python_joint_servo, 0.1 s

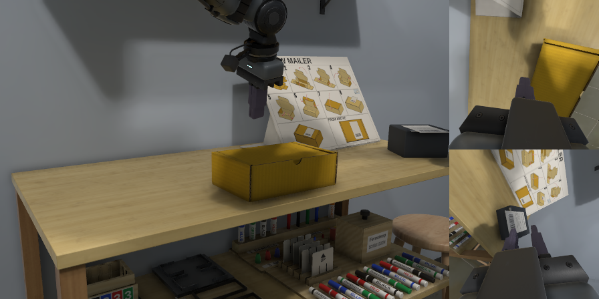R joints -23 63 -70 81 71 1 -6, 233 -496 153, 93 -4 -37, 36 -22 91, 30. L joints 20 18 -59 91 -36 -63 8, 407 -12 145, 31 -17 -93, -95 -5 -31, 0. Torso joints 649. Base. Camera -326 535 254, 83 -52 -21, -54 -84 0
right.servo_j([-0.393, 1.092, -1.217, 1.414, 1.243, 0.021, -0.105])
right.gripper.move(0.030)
left.servo_j([0.353, 0.310, -1.030, 1.588, -0.630, -1.100, 0.141])
left.gripper.move(0.000)
torso.move(0.649)
base.move(0.000, 0.000, 0.000)

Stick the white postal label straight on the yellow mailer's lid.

right.servo_j([-0.350, 0.904, -1.172, 1.228, 1.271, 0.002, -0.161])
left.servo_j([0.353, 0.310, -1.029, 1.587, -0.631, -1.101, 0.142])
